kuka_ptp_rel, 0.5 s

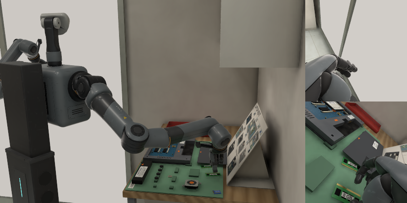R joints -10 55 19 83 85 -69 -56, 432 -583 34, 0 0 -100, 85 53 0, 18, tips 18 22 107, 26 69 108, 6 44 72, -13 40 64. L joints -41 54 86 133 -104 102 -66, 310 477 412, 75 -20 -63, 12 -90 43, 96, tips 17 13 122, 29 -106 123, 6 -107 125, -18 -107 121. Torso joints 684. Base. Camera -747 -1243 666, 74 63 -23, 65 -76 -3

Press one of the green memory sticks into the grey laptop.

R: PTP_REL {A1 1.68, A2 -1.70, A3 -2.07, A4 -3.36, A5 -0.94, A6 1.75, A7 -2.40}
R: GRIP(19.5)
R: SET_index({index_x 0.0, index_y 2.7, index_z 1.4})
R: SET_middle({middle_x 0.0, middle_y 0.0, middle_z 2.4})
R: SET_ring({ring_x 0.0, ring_y 0.0, ring_z 2.2})
L: PTP_REL {A1 -0.01, A2 -0.08, A3 0.03, A4 0.01, A5 0.01, A6 -0.01, A7 -0.06}
